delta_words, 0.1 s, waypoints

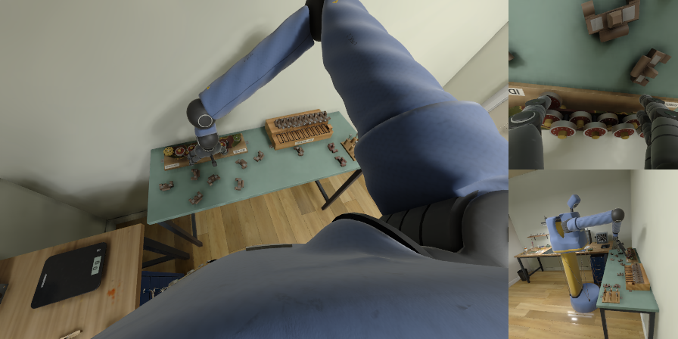R -229 676 516, -25 89 38, -92 -8 -39, 152, tips 0 -86 179, 15 90 178, -15 89 178. Base. Head -16 57. Camera 1526, 0 84 54, 100 0 0

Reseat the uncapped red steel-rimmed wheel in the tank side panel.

R left 1 down 2 away 4 tipaway 0t500496498i500500499m500501499 B500500500 E502497
